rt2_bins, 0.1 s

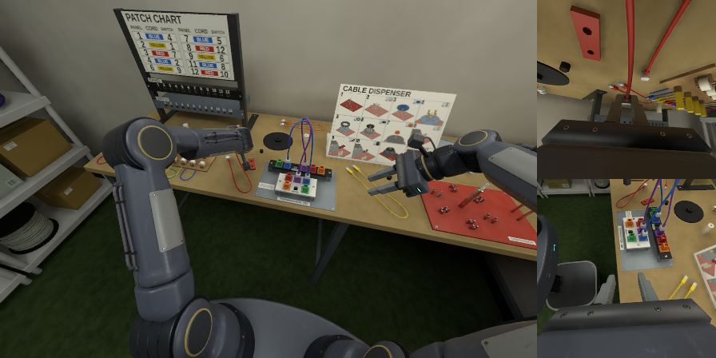R 487 -191 164, 12 65 -75, 99 -6 10, 40. L 676 309 68, 62 42 -66, -56 83 0, 16. Base. Camera 51 18 594, 66 15 -73, 22 -97 0

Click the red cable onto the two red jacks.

0 128 129 124 132 120 153 163 126 128 146 122 133 128 255 128 128 128
